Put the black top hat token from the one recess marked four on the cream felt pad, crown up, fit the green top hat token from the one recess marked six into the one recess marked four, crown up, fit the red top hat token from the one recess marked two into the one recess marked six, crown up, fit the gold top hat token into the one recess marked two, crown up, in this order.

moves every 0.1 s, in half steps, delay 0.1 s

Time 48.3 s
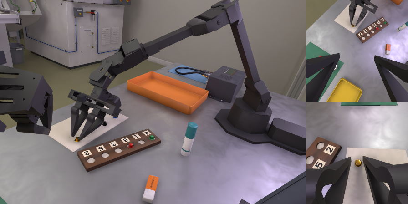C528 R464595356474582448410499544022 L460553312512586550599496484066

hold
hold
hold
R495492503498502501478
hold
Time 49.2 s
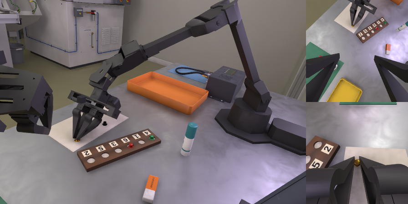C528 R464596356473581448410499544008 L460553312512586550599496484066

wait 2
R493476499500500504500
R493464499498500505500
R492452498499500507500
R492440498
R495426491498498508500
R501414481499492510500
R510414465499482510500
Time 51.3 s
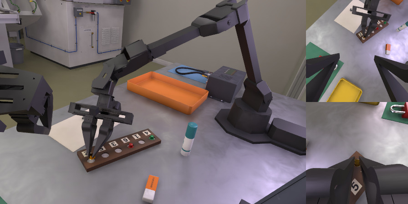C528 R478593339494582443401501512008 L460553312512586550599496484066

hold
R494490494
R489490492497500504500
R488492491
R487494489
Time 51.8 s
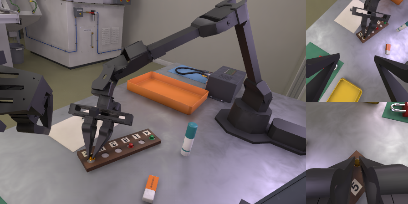C528 R478593339494582443401502513008 L460553312512586550599496484066

R491498491
R495500491497500504500
R496498493
hold
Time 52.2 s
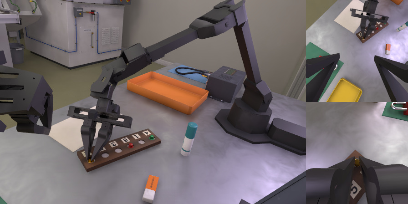C528 R477595338494582443401501512008 L460553312512586550599496484066

hold
R494480497497500504514
R487466498497500506500
R485462497
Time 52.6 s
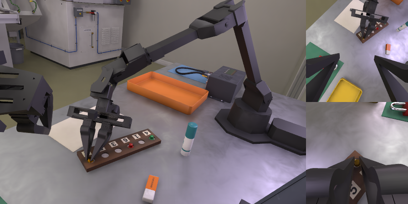C528 R477595338494582443401501513018 L460553312512586550599496484066

hold
hold
hold
hold
hold
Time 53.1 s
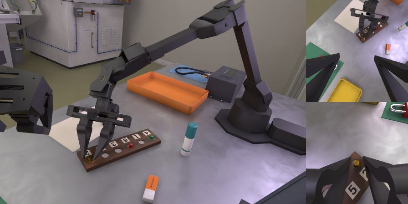C528 R477594338494582442401501512022 L460553312512586550599496484066

R486454499
R487440498498500508514
R490422503498502508500
R497400511498502508526
R505378527
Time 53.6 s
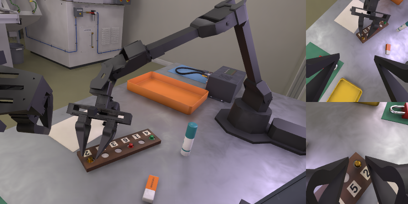C528 R478590338494582443401502513040 L460553312512586550599496484066

R515366544499504507520
R525368559
R532378562501504506509
R532400555
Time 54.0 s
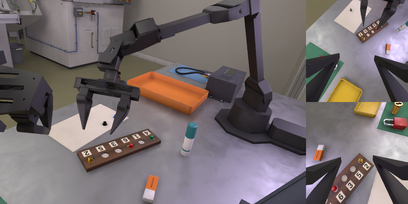C528 R481574346493582443401501514066 L460553312512586550599496484066

R527420542
R519442526
hold
hold
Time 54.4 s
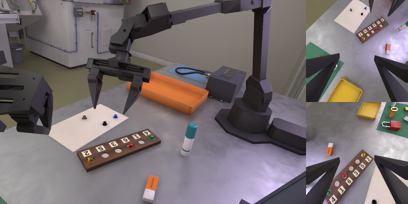C528 R485568351493582444401502515066 L460553312512586550599496484066

hold
hold
hold
hold
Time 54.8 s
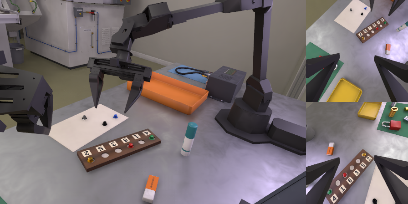C528 R485568351493583444401502515066 L460553312512586550599496484066

hold
hold
hold
hold
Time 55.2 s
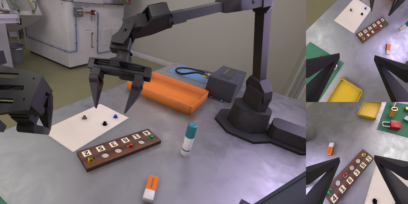C528 R485568351493583444401502515066 L460553312512586550599496484066

done
